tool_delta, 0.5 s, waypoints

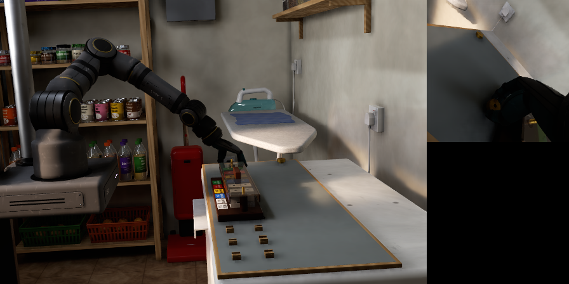R 38 369 1451, 0 100 0, 100 0 6, 21, tips 13 23 104, 19 56 105, 6 57 105. Base. Camera 399, -1 18 98, 100 4 0

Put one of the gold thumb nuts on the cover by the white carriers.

R462499397500500473486t501513497i499493498m500493498 B500499500
